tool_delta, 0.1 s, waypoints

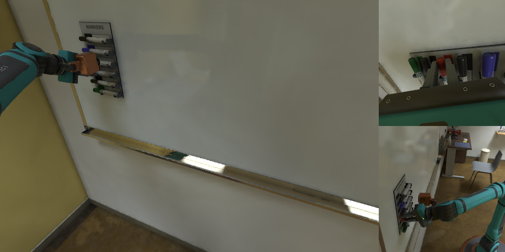R -412 208 785, 36 37 85, 14 -93 34, 18. Camera 1432, 0 52 86, 100 -1 0

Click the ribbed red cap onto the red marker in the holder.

R502499500500499500483
